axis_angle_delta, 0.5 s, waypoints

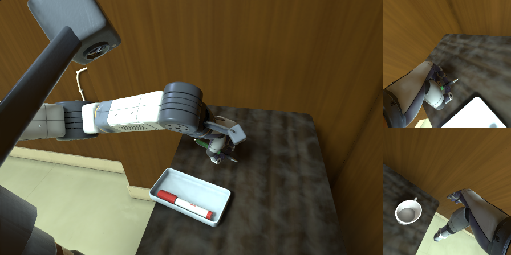R 562 113 1118, 0 0 -100, 100 0 0, 96, tips 15 -12 123, 21 106 124, 4 106 125, -13 107 122, -28 104 102. L 512 510 887, 5 -2 -100, -47 -89 0, 0, tips 17 -35 106, 19 -55 108, 6 -45 65, -10 -42 57, -22 -41 52. Camera 544 109 1313, -20 74 -64, 97 22 -6

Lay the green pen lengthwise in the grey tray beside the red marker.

right position: 0.0 0.0 0.0
left position: -3.6 -8.3 -1.5; rotation: -0.12 -0.20 0.97 13.1; thumb: 0.1 -0.3 -0.1; index: 0.0 0.3 -0.2; middle: 0.0 0.0 0.0; ring: 0.0 0.0 0.0; little: 0.0 0.0 0.0
